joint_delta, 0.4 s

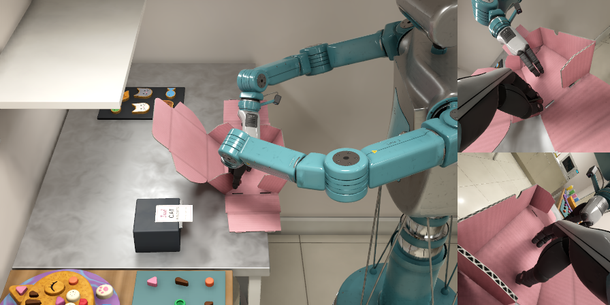R joints 71 20 -63 78 82 -67 -50, 551 -21 898, 17 2 -98, -6 100 1, 73, tips 14 4 125, 20 91 125, 4 92 125. L joints 95 32 -95 69 119 -58 -61, 582 127 927, 6 1 -100, -6 100 0, 0, tips 15 -39 124, 22 -51 126, 5 -52 124. Torso joints 282. Base. Camera 572 1429 2015, 2 -80 -60, -100 -2 0

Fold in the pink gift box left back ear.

R497498495492495501496501t501499500i500501500m500500500 L501587455702346676585500t503472486i497520489m500507497 B500500500
